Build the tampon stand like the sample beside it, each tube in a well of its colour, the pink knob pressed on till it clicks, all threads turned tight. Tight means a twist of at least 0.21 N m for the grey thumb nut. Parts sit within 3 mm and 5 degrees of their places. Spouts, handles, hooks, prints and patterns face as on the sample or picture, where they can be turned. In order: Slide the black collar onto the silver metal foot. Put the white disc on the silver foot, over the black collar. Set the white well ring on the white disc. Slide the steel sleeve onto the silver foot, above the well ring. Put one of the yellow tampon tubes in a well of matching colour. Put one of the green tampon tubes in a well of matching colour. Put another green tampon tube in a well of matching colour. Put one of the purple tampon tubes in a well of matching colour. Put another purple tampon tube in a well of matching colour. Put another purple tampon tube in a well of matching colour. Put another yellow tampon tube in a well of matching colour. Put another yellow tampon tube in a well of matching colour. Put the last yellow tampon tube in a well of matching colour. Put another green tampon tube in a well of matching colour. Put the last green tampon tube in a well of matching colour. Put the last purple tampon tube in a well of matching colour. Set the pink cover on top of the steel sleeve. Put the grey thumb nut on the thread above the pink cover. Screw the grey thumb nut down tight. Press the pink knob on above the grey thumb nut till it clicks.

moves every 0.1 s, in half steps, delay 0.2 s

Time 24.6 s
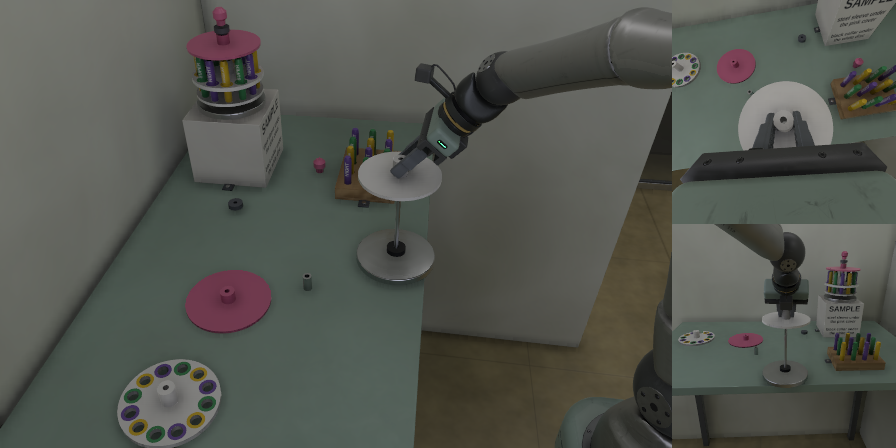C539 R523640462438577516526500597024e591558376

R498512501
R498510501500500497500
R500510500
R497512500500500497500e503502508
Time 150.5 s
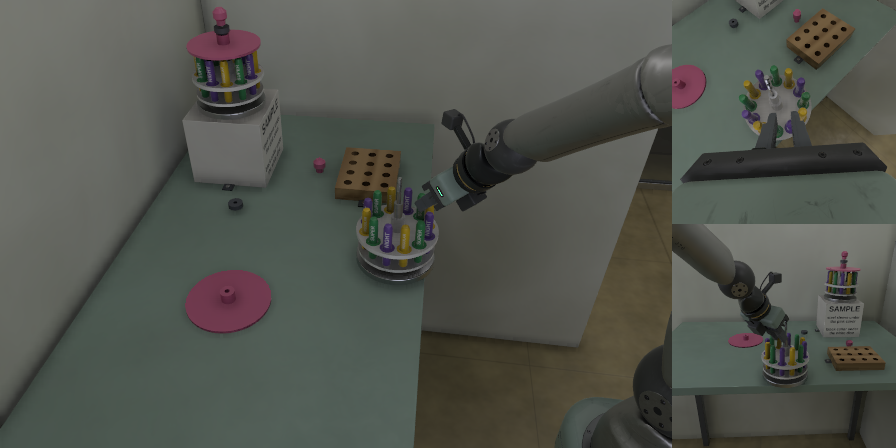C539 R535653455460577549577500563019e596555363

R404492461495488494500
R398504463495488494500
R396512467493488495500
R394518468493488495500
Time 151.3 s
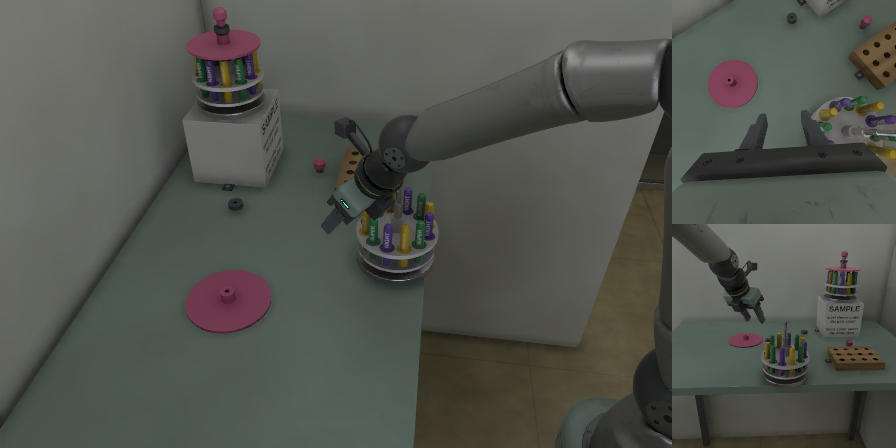C539 R495652441460584537565498576048e583558371

R398530483496486495500
R398532486496486495500
R399538490495488494500
R401544494495488494500
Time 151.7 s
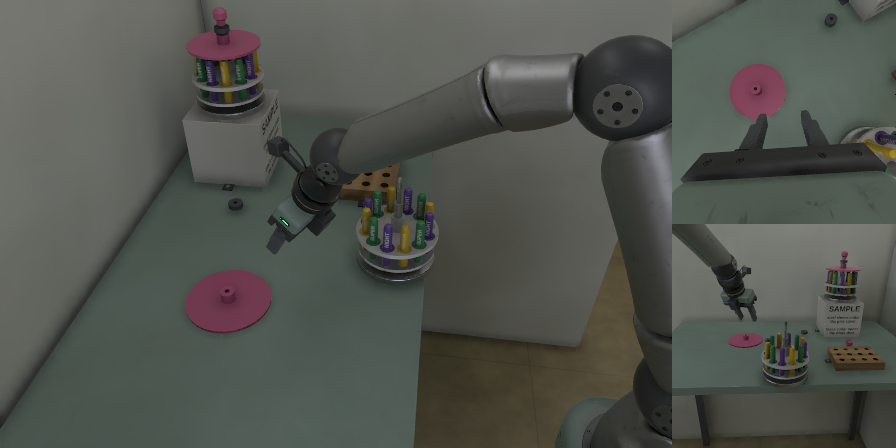C539 R472659437461587529557498582048e568565380

R415552495495488497500
R432558500496490498500
R457552503498492497500
R480538500499494498500
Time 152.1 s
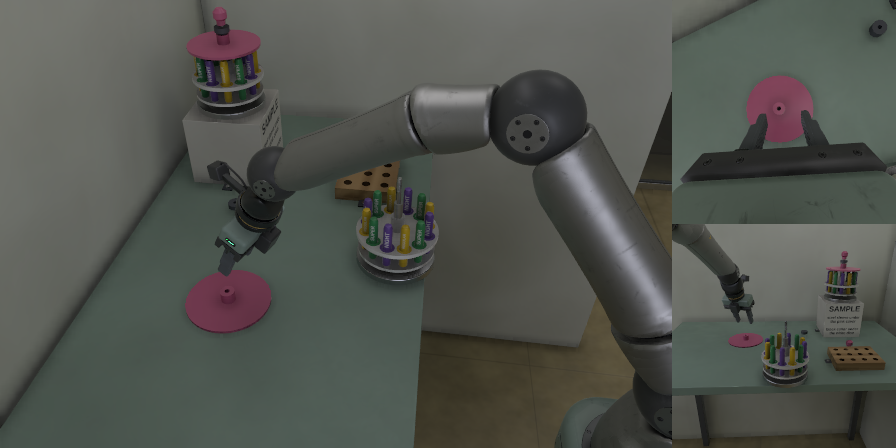C539 R452669436462590522550500587048e551577389

R494522499
R500512500
R500506500
hold
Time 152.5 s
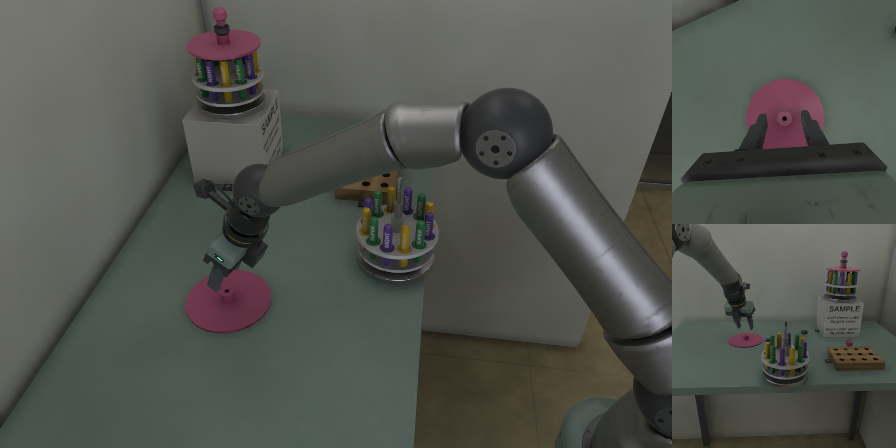C539 R448677436463591520547500588048e544583392

hold
R500510500
R500524500
R500540500
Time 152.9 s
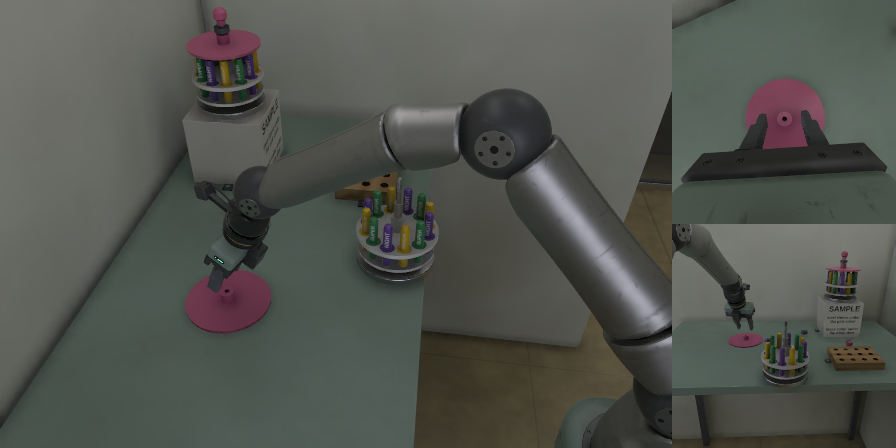C539 R448677436462590520547500588048e544584392

R500546500e488518514
R500536500
R500524500
R502512499
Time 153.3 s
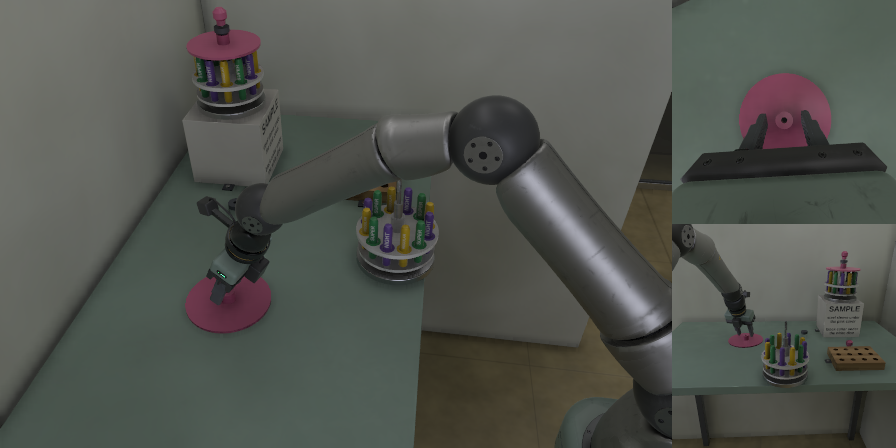C539 R448686436463591520547500588048e542586394

R500506500
R500502500
hold
R500500500499500498471
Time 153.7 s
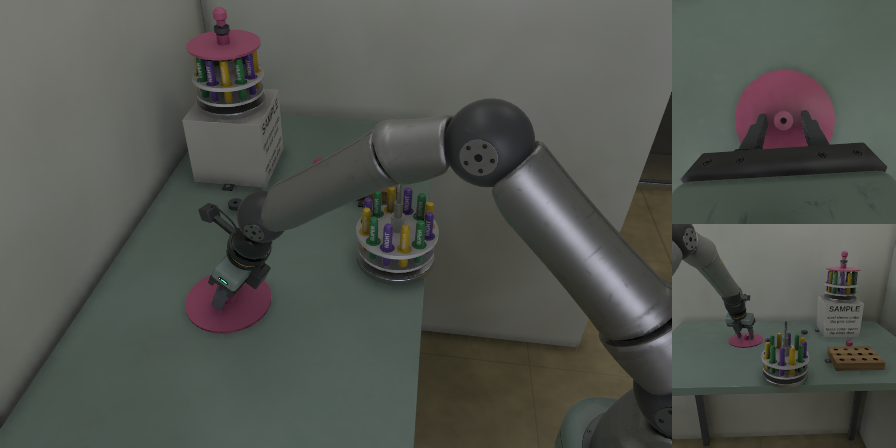C539 R448688436462590520547500588048e541588395

hold
R500500500500500500500
hold
hold
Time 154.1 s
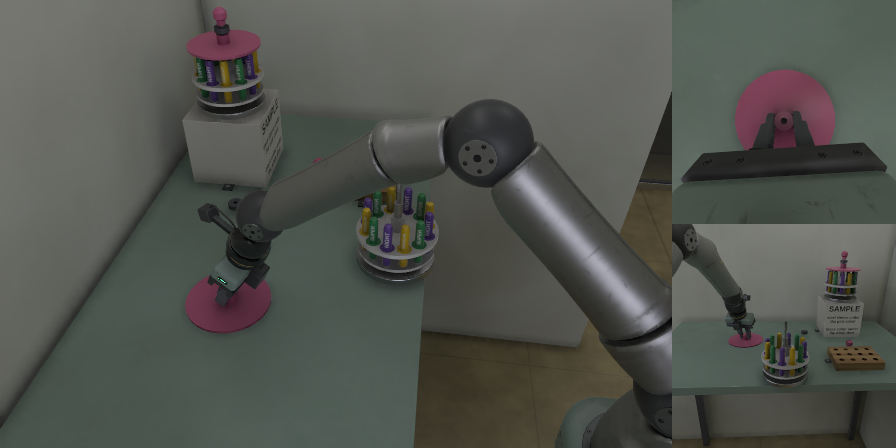C539 R448688436463591520547500588025e541588395

R500500500500500500493
hold
R500500500500500500504
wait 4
R503482500
R508462504500502500500
R529440511500506500500
R549426517500508500500
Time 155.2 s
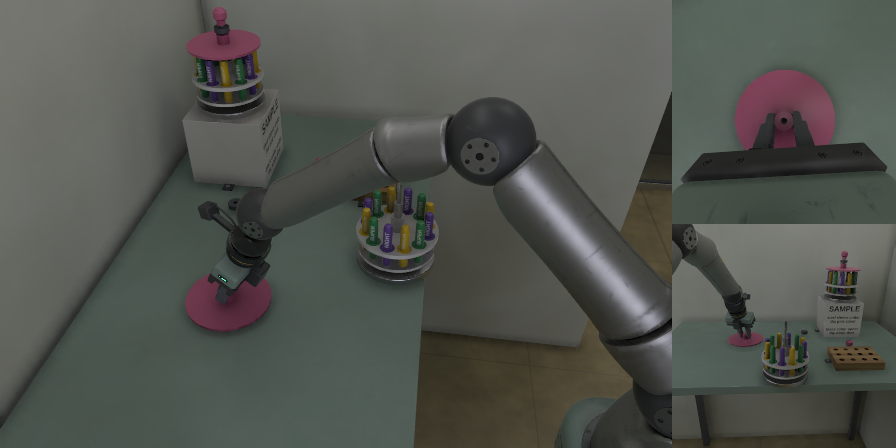C539 R448686436463591520547500588024e542587395

R566420522500508500500
R574426523500508500500
R579434527500508500500
R581436528500508500500
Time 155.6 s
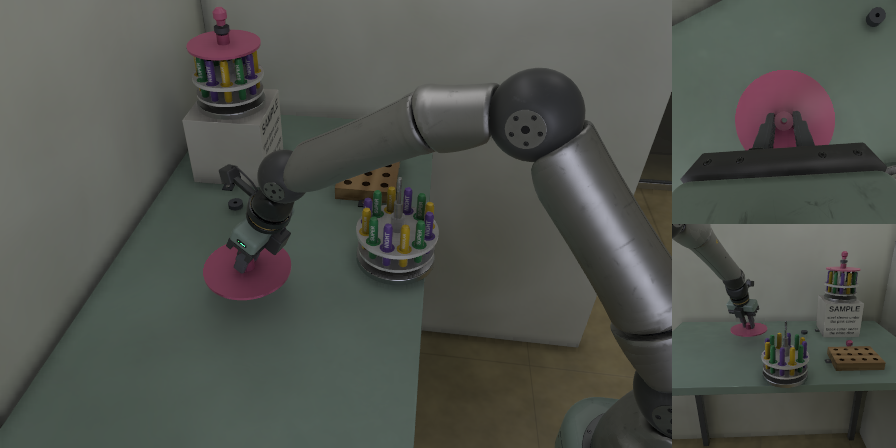C539 R460670440464591522552500585024e552578392

R581438528499508498500
R582440527499508498500
R583440529500510500500
R586440529500510500500
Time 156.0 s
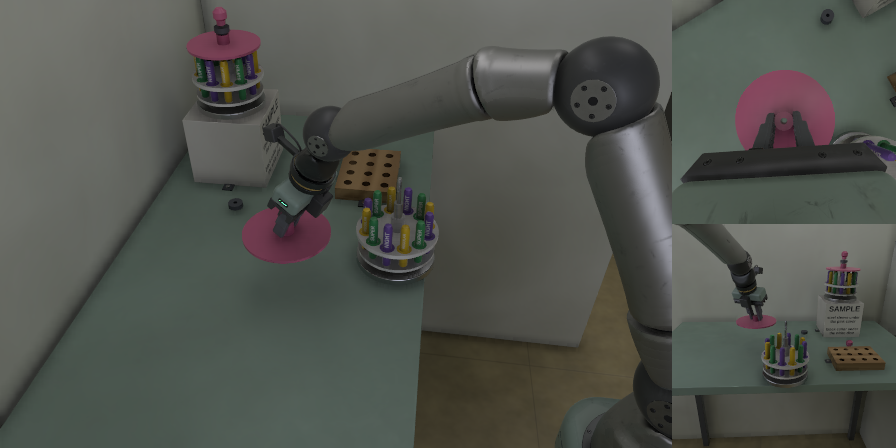C539 R478656446465591524557500582024e566568388

R586444529500508500500
R586446529500508500500
R587446531500510500500
R590450531499510498500
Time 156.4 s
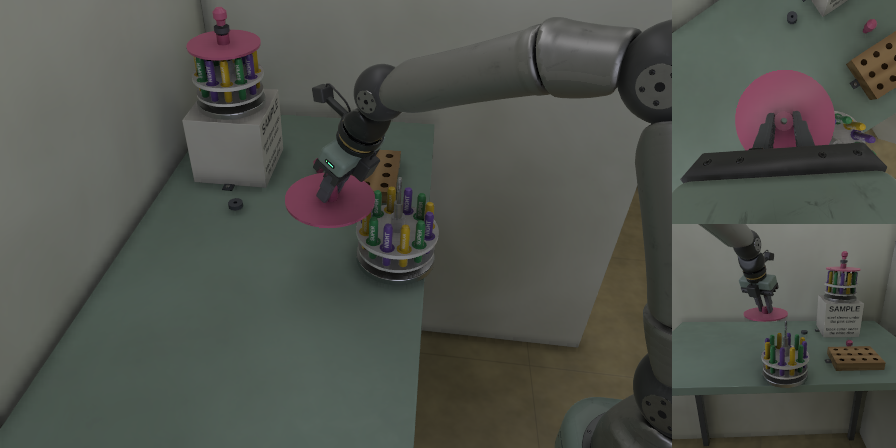C539 R497644453467590527563500578024e579561382

R590458531499508498500
R585470528502508499500
R568496523502506499500
R546522517500506500500
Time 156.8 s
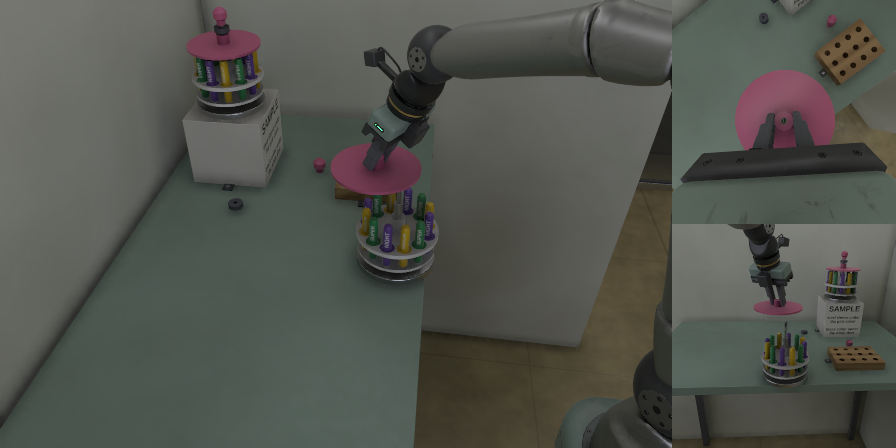C539 R516633459469591528568500573024e588558375

R524532512
R508528501
R500518500
R498510501
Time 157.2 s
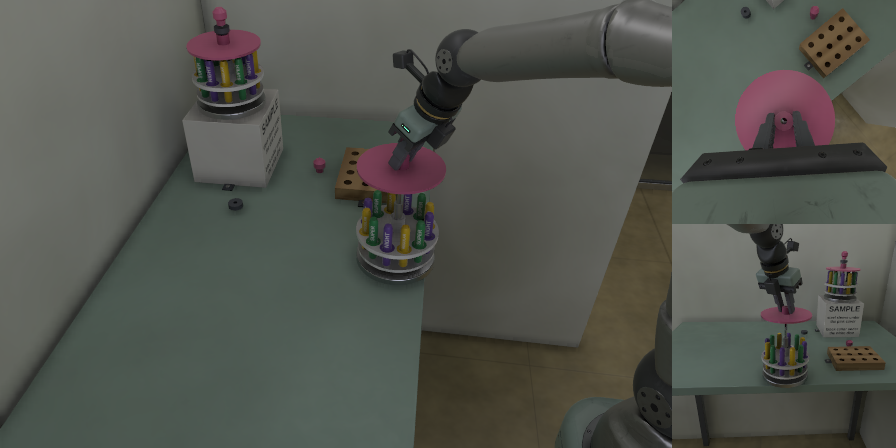C539 R525638462470591530571500571024e591557373

R500504500
R499502498
hold
R500500500
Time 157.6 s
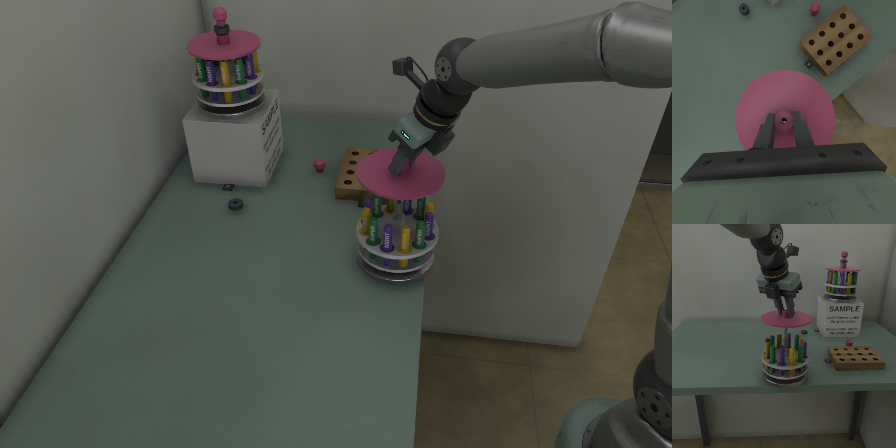C539 R525640462470591530571500571024e590557374

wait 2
R500500500
R500504500
R500506500
R500508500
R499510498
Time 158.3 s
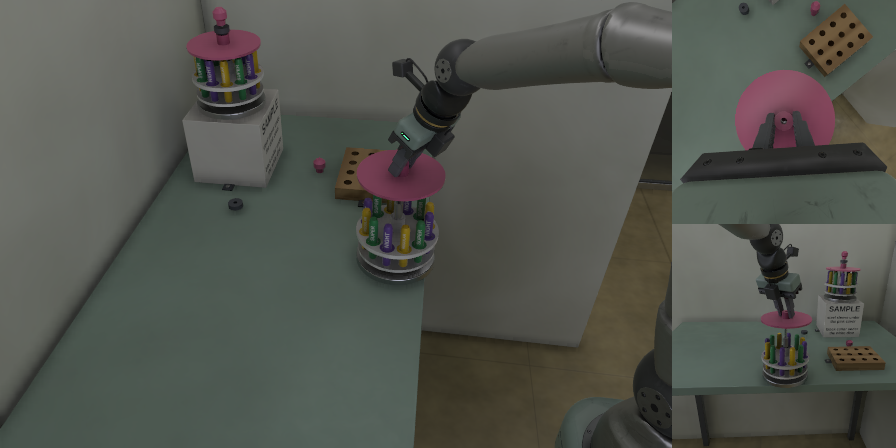C539 R525641462470591530571500571024e590557374

R499512498
R500512500499500498500
R500512500
R498510501498500497500
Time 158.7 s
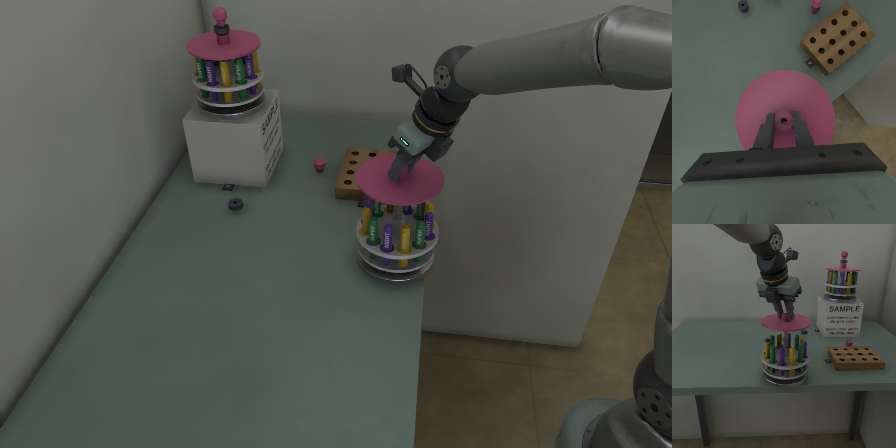C539 R525643462470591530571500571024e590558374

R498510501498500497500
R498510501498500497500
R500510500
R500512500
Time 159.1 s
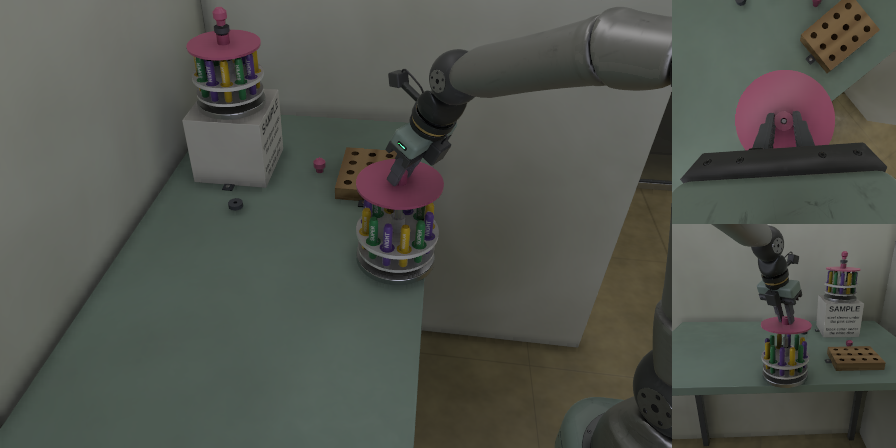C539 R525645462472592528571500571024e589558376

R498512501
R498512501
R498512501
R498512501
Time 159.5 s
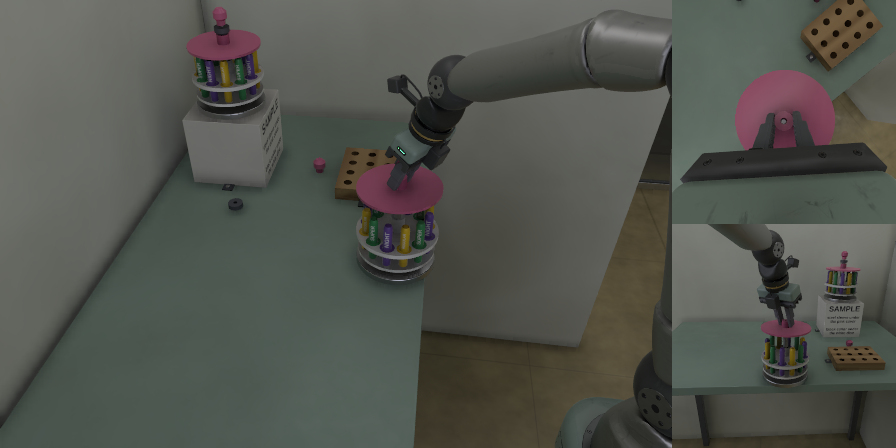C539 R525648462473592528571499571024e588559377

R498510501
R498506501
hold
hold
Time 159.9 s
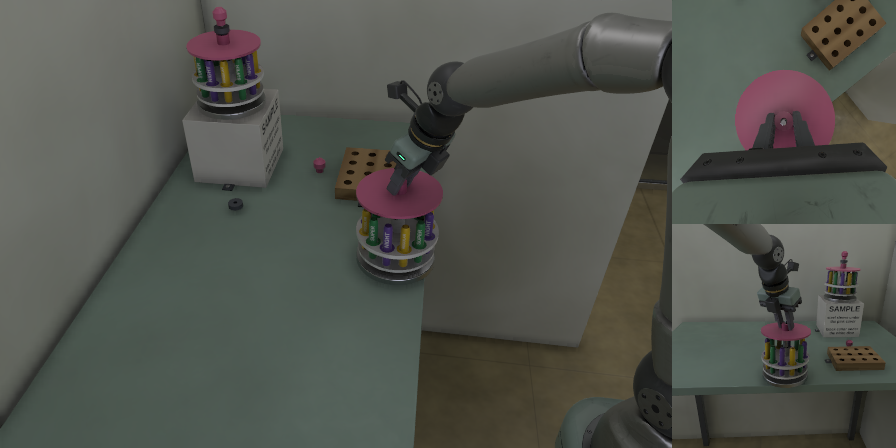C539 R525650462473592528571499571024e588559378

R500510500502500503500
R502518499505500506500
R502518499
R502514499
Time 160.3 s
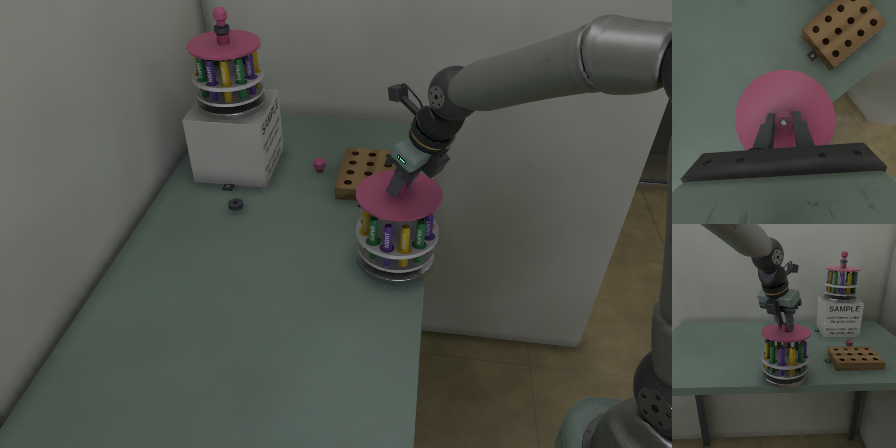C539 R525652462471591529571500571024e588559378

R500512500
R500508500
hold
hold
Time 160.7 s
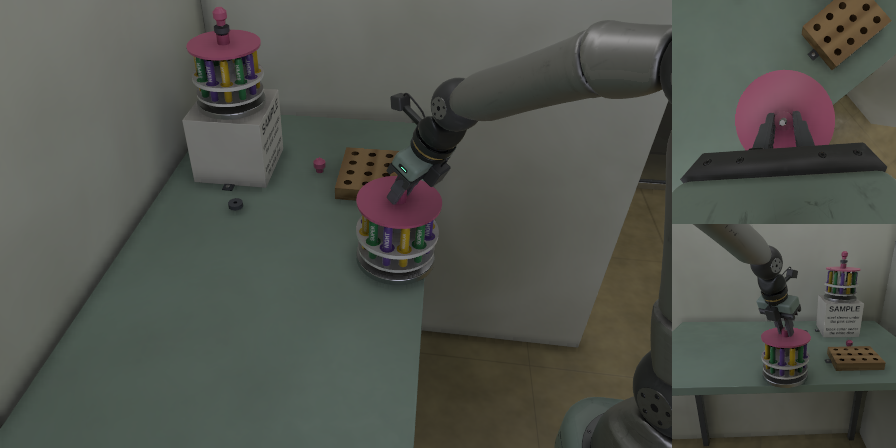C539 R525655462470591530571500571024e588559379

R500502500500500500516
hold
hold
hold
hold
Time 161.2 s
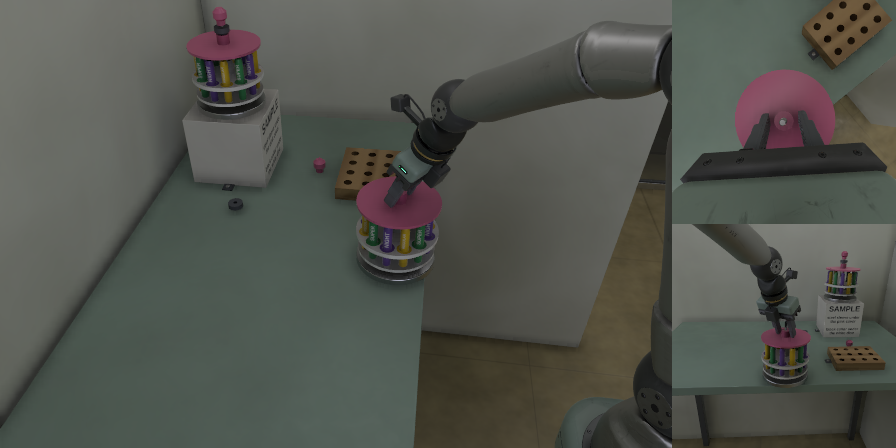C539 R525655462470591530571500571040e588559379

hold
R505482496
R507464492
R498456501
R479460519
R450480539
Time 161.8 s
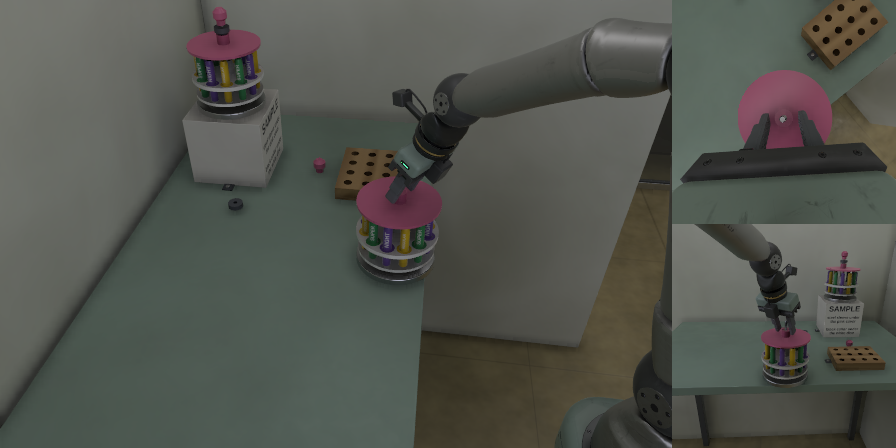C539 R526651461470591530571500571040e589558377

R426502555500500500510e462526568
R414518562e452536578
R413524561501500502500
R409528556505500506500
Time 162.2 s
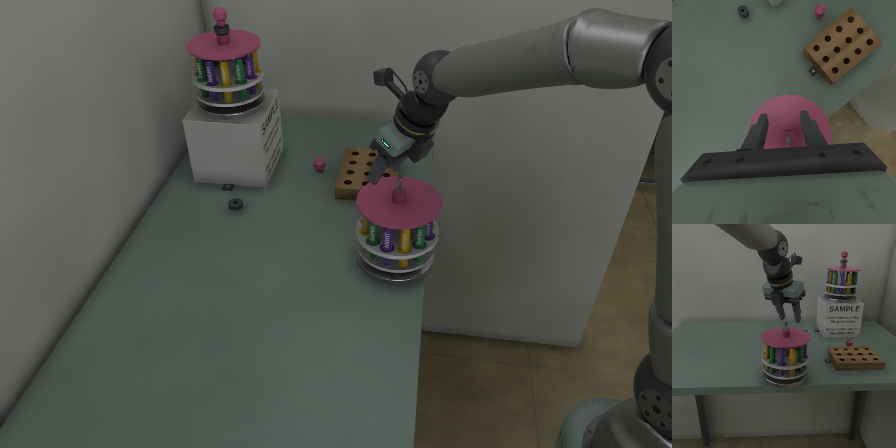C539 R516647469470591530570500571050e584561384

R409532556510500510500
R408532554511500511500
R407532553511498511500
R405534551511498511500
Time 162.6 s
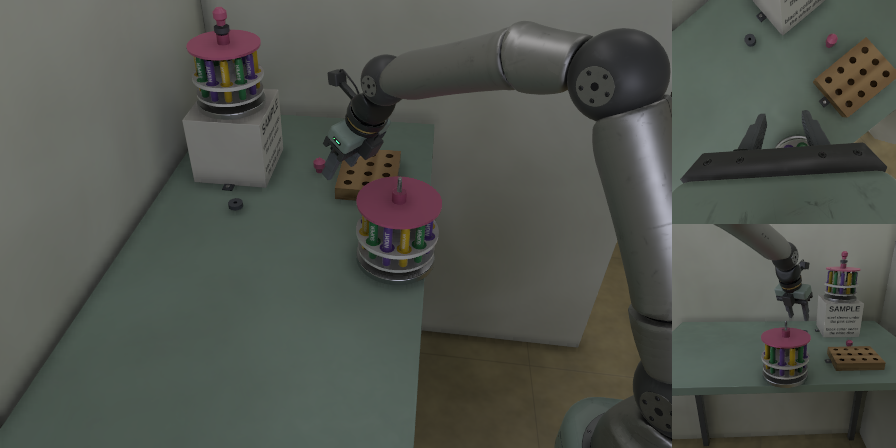C539 R496653482467589532571500571050e572571399

R406536548513500513500
R405538547513500513500
R405536544511498511500
R405540541511500511500
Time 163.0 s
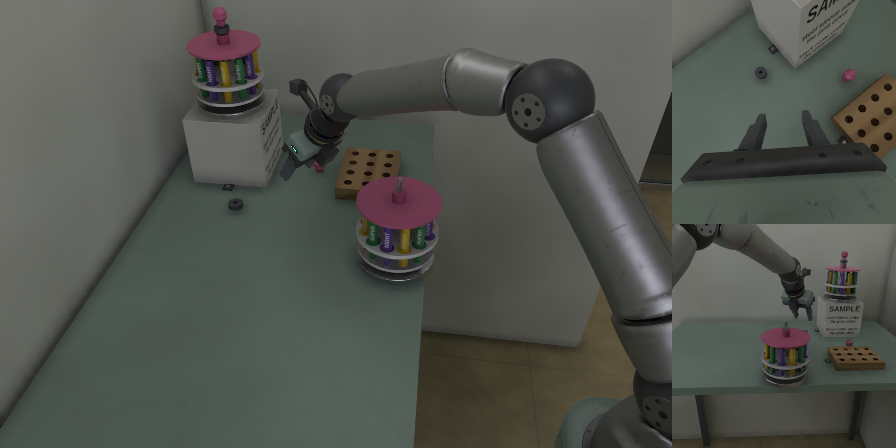C539 R476660493460583539570500571050e559584408

R407542537511500511500
R412544531511498511500
R426544525510500510500
R451538515508500507500
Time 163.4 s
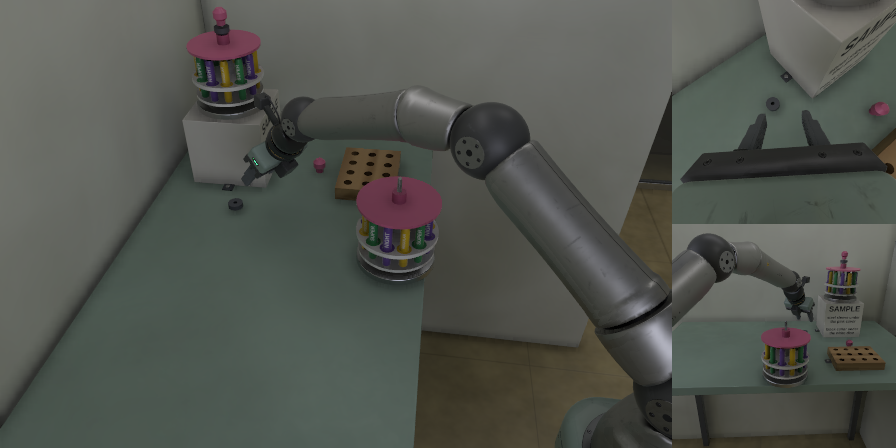C539 R455669502454576545570500572050e545601415

R475528507507500505500
R492516503
R498510501
hold
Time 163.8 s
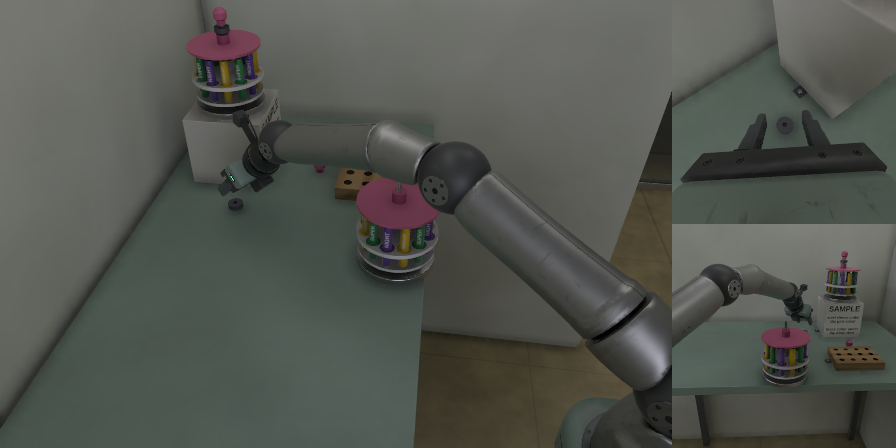C539 R443677505450571549569500572050e538615417

R500500500
hold
hold
R500510500
R500522500
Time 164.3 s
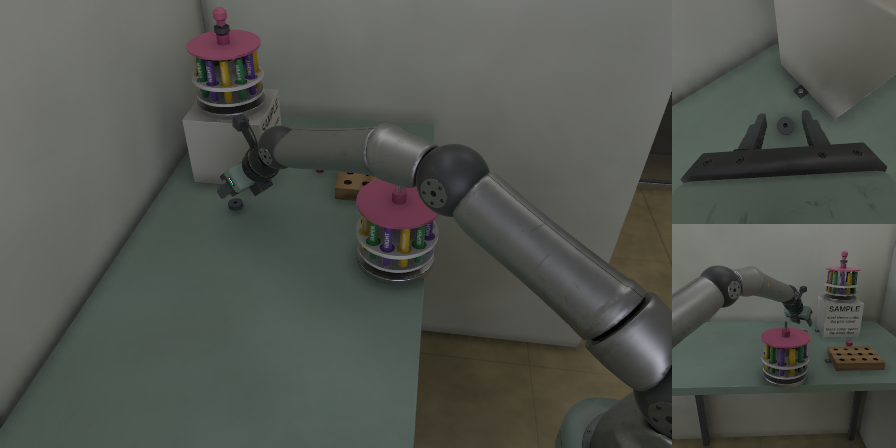C539 R443678505449571549569500572050e538616417

R500536500
R500544500
R500538500
R500522500
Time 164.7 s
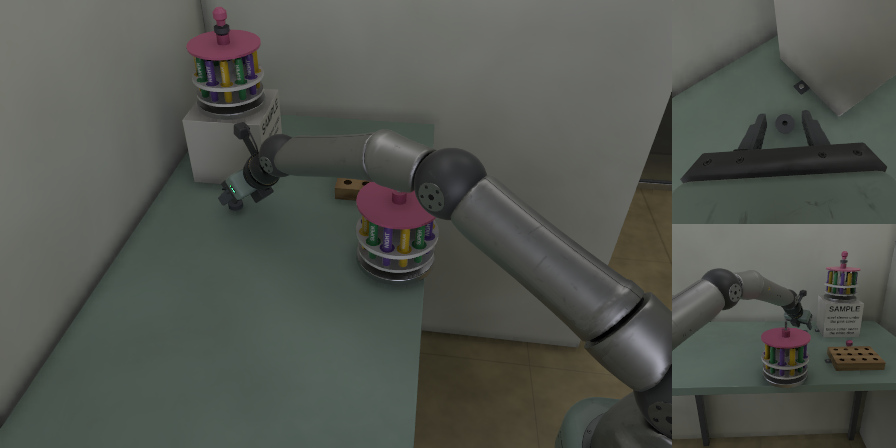C539 R443684505449571549569500572050e537617417

R500510500
R500506500
hold
R500500500500500500475
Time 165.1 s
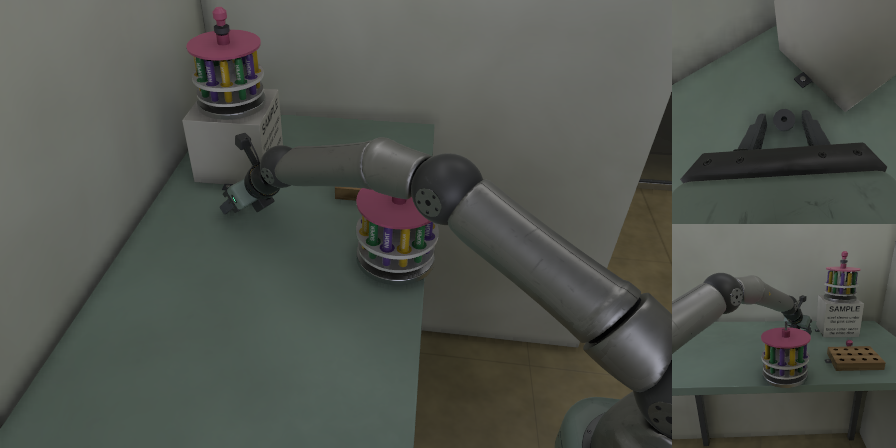C539 R443689505449571549569500572050e536620418

hold
hold
hold
hold
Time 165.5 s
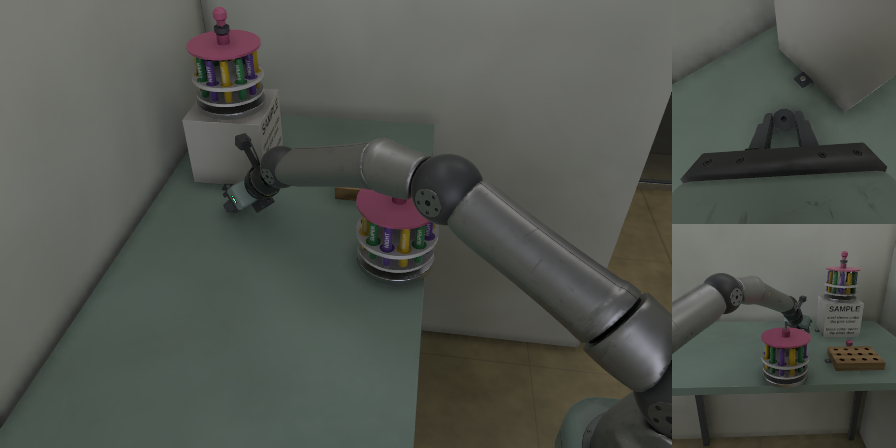C539 R443689505449571549569500572031e536620418

R502500499500500500492
hold
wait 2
R503482500
R509460495
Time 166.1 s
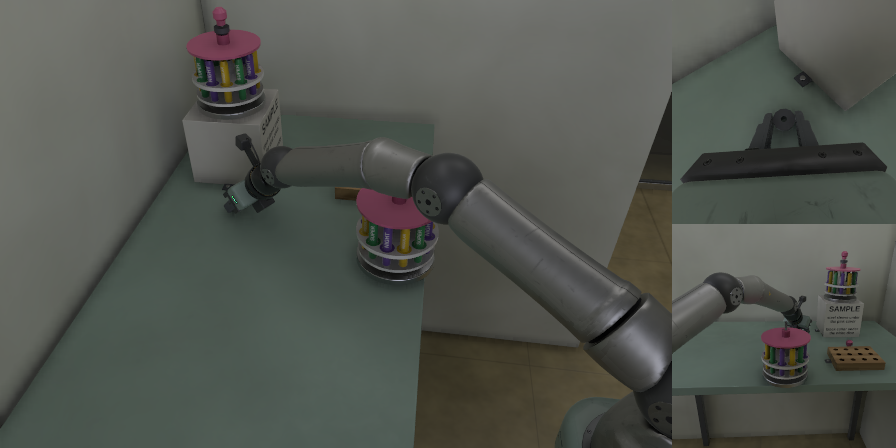C539 R443689505449571549569500572031e536620418

R532438483500502500500
R556428471500506500500
R573426463500506500500
R579434458499506498500
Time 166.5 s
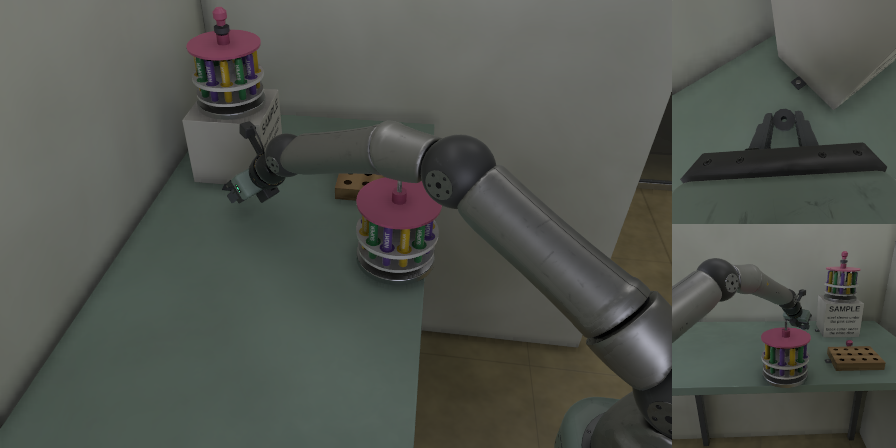C539 R448679503450570550570500571031e539611416

R585442456499506498500
R585444453497506500500
R585446453497506500500
R585446453499506498500
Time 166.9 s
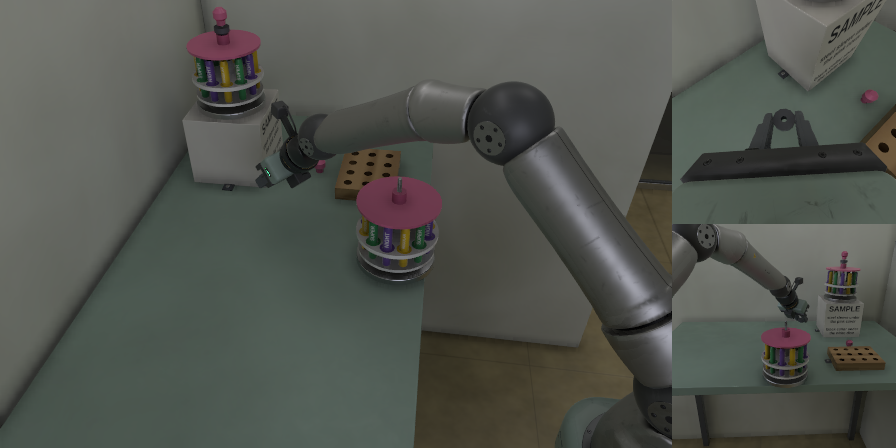C539 R466665494452570552573500568031e550588406

R587448452500506500500
R588450454500506500500
R588450454499506498500
R588452454499506498500
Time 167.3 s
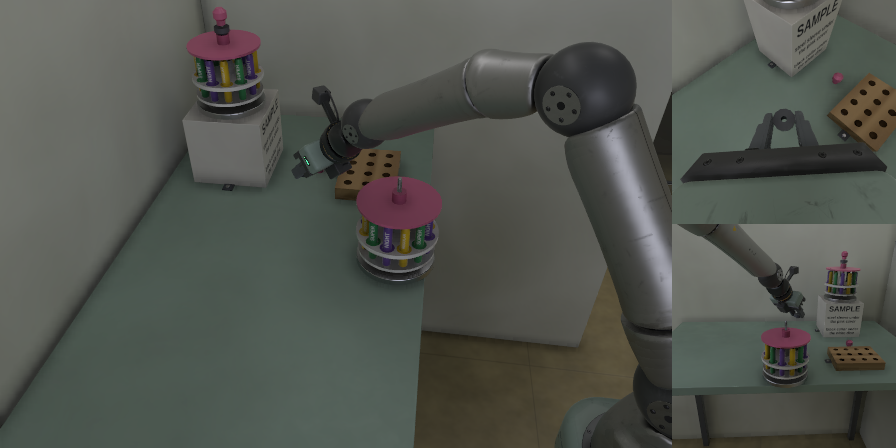C539 R485653483454570554576500565031e564571393

R590454453500506500500
R590454453500506500500
R590456453499506498500
R588464454499506498500
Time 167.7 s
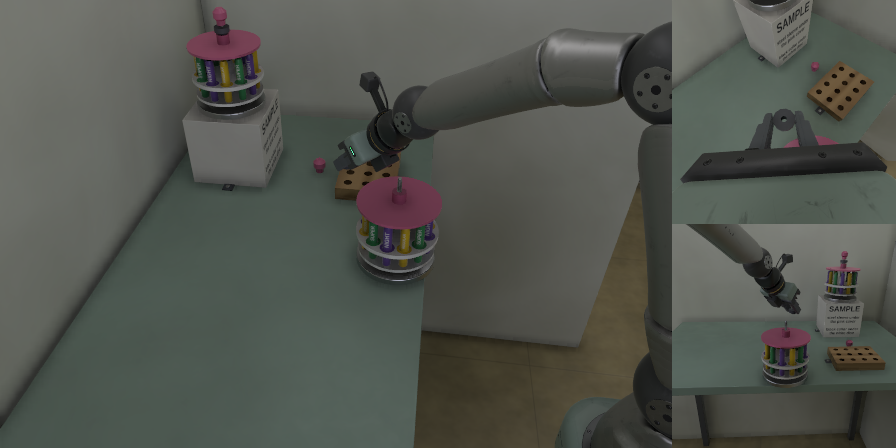C539 R505642473456570556579500561031e579561379

R575480459
R558496470500502500500
R532512485
R512522496499502498500
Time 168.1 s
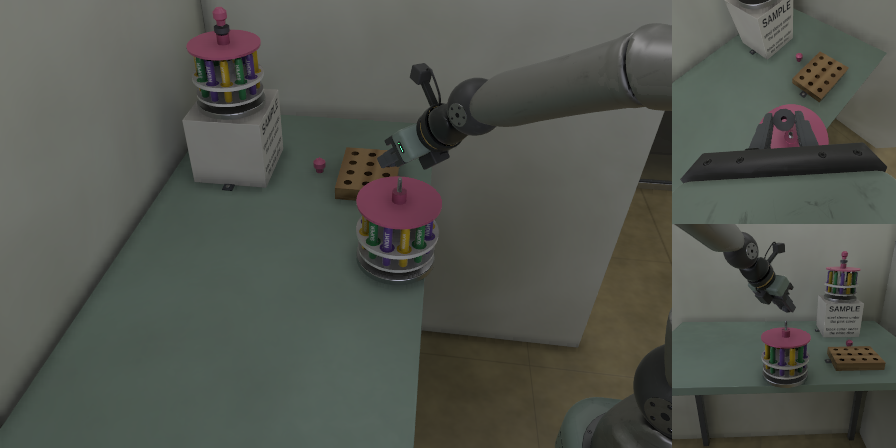C539 R522636463459570558581500558031e593556364

R501520502
R498512501
hold
R500502500
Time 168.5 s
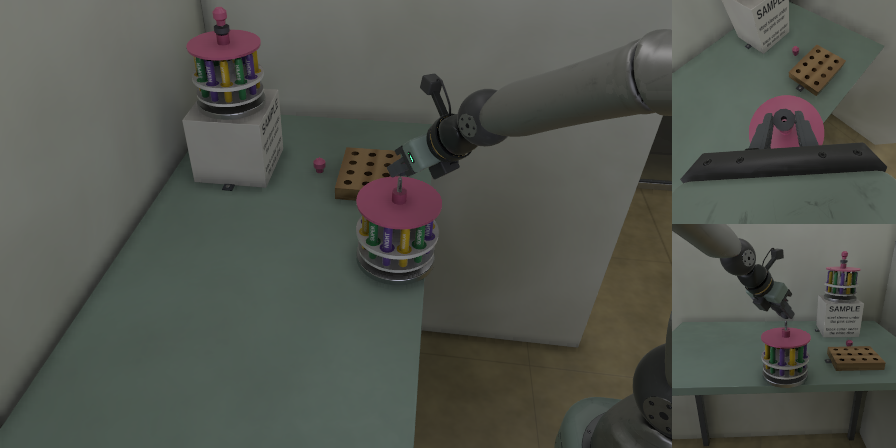C539 R525640462460571558582500558031e595555363

hold
hold
R500504500
R500508500
R498510501
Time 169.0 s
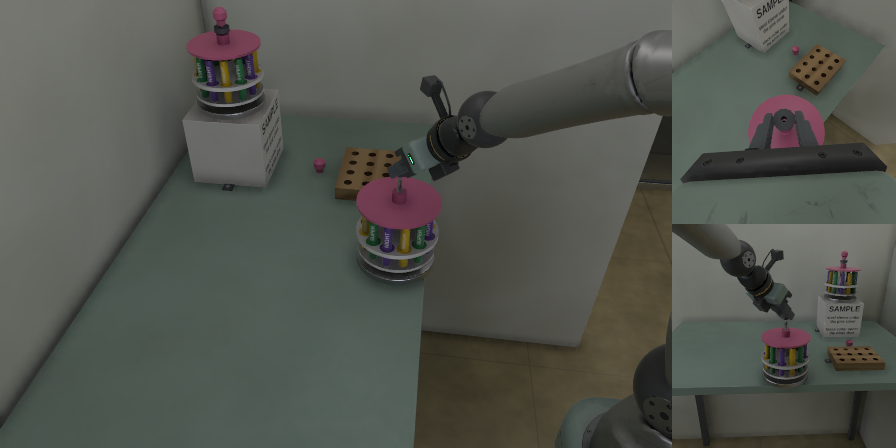C539 R525640462460571558582500558031e595556363

R500510500
R500510500
R500508500
R500506500
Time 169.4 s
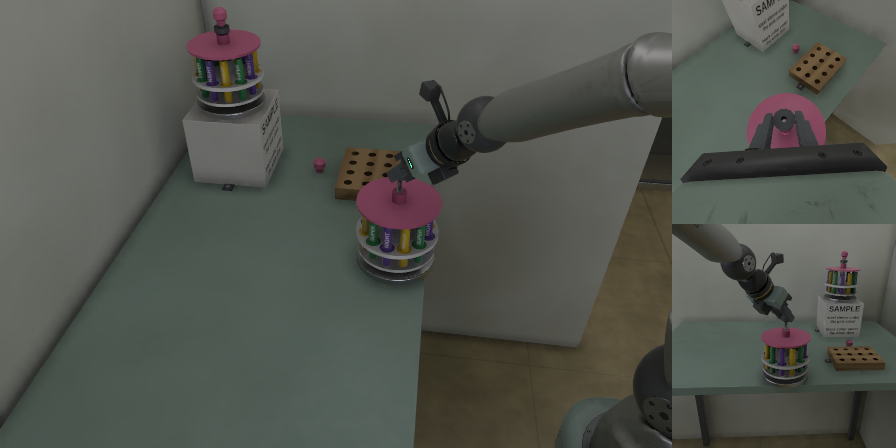C539 R525642462459571558582500558031e594556364

hold
hold
R500508500
R500518500
R500520500
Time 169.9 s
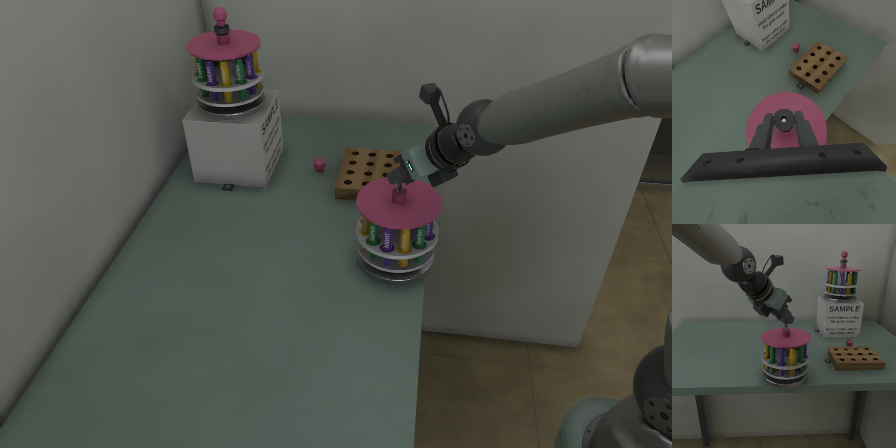C539 R525643462460571558582500558031e593556364

R500516500
R500512500
R500508500
hold
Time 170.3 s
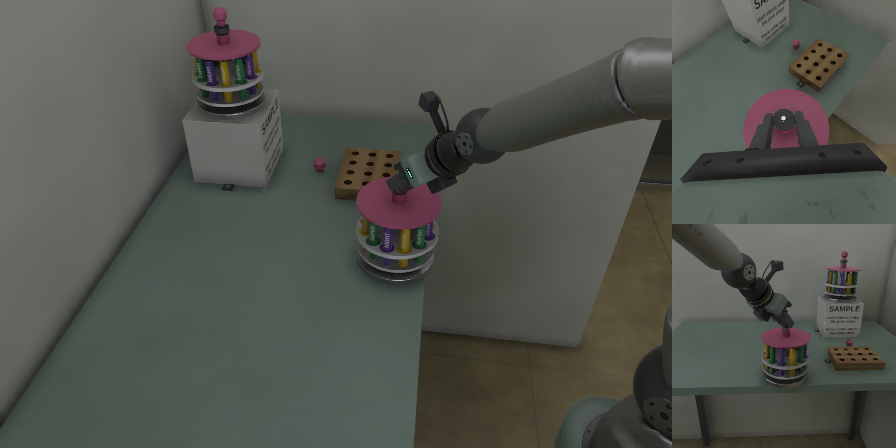C539 R525647462460571558582500558031e592556366

hold
hold
R502502499500500500511
hold
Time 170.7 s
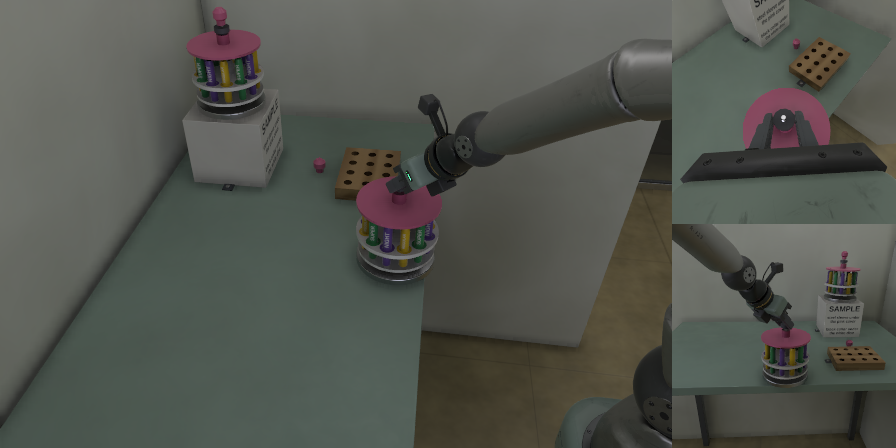C539 R525648462459571558582500558031e592556367

hold
hold
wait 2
R500486500498496497500
R500468500494492492500
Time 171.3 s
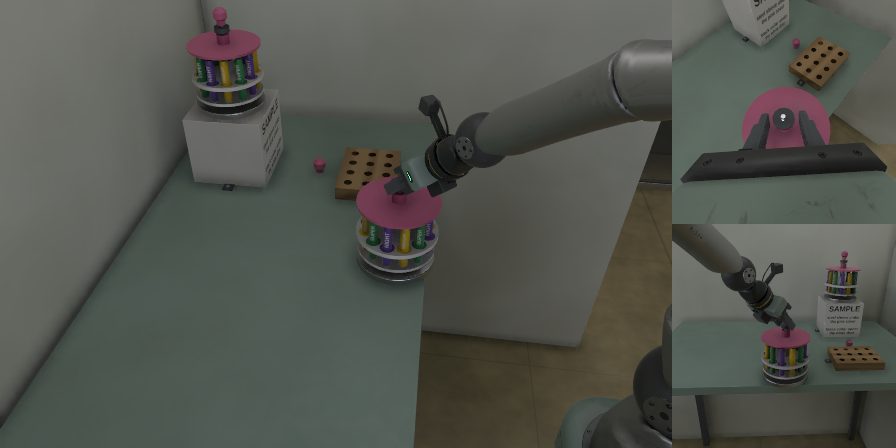C539 R525648462460571558582500558042e592556366

R500444497489486486500
R501426494487480480500
R501416494486476478500
R502414496483476478500
